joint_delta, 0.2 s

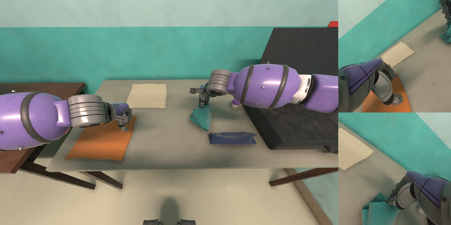R joints 110 43 -101 101 45 -66 76, 586 -170 111, 1 -6 -100, 100 -10 2, 0, tips 15 36 125, 22 51 126, 2 49 126, -12 47 122. L joints 98 63 -91 133 37 -74 79, 449 181 123, 1 0 -100, -100 0 -1, 50, tips 15 -15 124, 21 -79 125, 4 -79 125, -13 -80 122. Torso joints 439. Base. Head 0 49. Camera 161 0 520, 66 0 -75, 0 -100 0

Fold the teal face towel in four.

R505523505505513499485500t503531486i497482491m503491495r500500499 L500500500500500499500501t500500500i500500500m500500500r500500500 B500500500
